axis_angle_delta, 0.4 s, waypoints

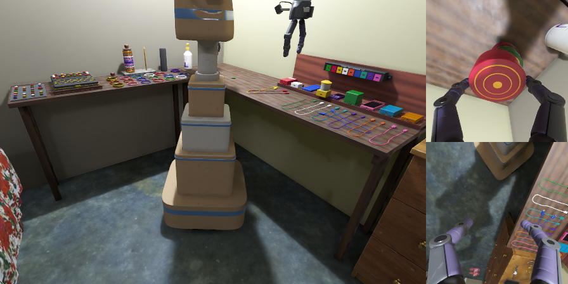R 307 -338 1033, 0 0 -100, 64 77 0, 89, tips 0 -53 146, 0 53 146. L 15 712 893, 9 19 -98, -90 43 0, 95, tips 0 57 146, 0 -55 147. Base. Camera 37 -1197 1142, 0 87 -49, 100 1 3

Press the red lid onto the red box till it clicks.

right position: 0.0 0.0 0.0; gripper: 8.9; thumb: 0.0 0.0 0.0; index: 0.0 0.0 0.0
left position: -1.7 2.4 -1.6; rotation: 0.08 -0.09 0.99 3.3; gripper: 8.0; thumb: 0.0 -0.3 0.1; index: 0.0 0.5 0.1
base: 0.0 0.0 0.0
